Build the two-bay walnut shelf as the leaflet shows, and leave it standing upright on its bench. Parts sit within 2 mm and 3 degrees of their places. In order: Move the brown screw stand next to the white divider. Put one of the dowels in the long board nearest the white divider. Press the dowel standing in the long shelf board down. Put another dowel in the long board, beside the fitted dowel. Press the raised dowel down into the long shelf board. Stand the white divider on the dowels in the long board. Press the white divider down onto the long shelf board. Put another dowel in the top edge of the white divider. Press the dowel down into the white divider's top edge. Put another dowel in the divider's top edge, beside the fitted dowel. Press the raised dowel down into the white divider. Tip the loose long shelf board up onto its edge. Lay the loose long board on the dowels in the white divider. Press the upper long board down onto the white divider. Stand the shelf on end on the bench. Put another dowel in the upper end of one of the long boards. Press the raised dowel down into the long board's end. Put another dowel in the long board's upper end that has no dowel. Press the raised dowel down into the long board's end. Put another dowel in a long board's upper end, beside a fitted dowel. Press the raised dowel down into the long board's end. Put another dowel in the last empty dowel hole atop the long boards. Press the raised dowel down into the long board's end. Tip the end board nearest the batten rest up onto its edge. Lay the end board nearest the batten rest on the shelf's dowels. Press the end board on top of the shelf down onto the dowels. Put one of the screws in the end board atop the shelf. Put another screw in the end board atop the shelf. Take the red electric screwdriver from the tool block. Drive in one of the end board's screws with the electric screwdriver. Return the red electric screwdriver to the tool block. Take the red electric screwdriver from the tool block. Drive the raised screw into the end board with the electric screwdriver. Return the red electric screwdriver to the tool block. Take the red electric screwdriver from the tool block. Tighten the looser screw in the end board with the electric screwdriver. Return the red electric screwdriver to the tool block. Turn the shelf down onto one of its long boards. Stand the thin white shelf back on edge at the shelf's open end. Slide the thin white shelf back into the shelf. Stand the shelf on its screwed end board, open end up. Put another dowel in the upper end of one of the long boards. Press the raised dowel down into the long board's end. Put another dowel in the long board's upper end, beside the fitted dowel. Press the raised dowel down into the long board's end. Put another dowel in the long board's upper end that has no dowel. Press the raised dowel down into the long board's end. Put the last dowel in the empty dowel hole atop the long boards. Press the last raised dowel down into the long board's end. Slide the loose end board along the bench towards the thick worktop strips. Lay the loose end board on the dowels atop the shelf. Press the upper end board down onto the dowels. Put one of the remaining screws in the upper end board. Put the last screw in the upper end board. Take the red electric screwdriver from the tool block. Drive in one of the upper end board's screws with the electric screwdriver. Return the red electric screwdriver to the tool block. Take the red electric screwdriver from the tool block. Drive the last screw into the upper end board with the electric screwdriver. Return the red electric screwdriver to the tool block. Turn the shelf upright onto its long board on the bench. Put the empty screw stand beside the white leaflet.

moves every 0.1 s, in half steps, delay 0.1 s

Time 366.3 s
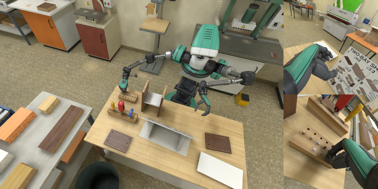C552 R469786477500600500466500406000t515540624i524553626m507554625r490541562l478540556e532748561 L620731386446558439430509571042t515482624i521425626m503425625r487424622l472422609e710692439

hold
hold
hold
hold
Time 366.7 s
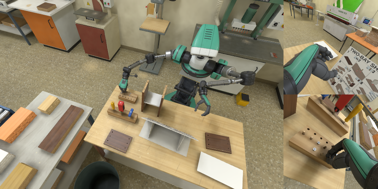C552 R469786477500600500466500406000t515540624i524553626m507554625r490541562l478540556e532748561 L620731386446558439430509571042t515482624i521425626m503425625r487424622l472422609e710692439

hold
hold
R500484500
R500468500
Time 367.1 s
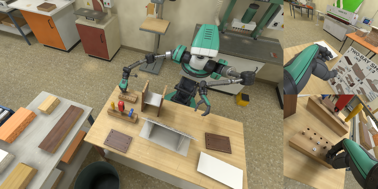C552 R469785477500600500466500406000t515540624i524553626m507554625r490541562l478540556e532748561 L620731386446558439430509571042t515482624i521425626m503425625r487424622l472422609e710692439

R502450500
R506438499
R523424491
R545416482
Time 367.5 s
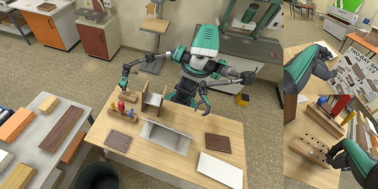C552 R471772476500600500466500406000t515540624i524553626m507554625r490541562l478540556e531745560 L619731386446558439430509571042t515482624i521425626m503425625r487424622l472422609e710692439

R558414475
R562416474
R564416472
R564418472
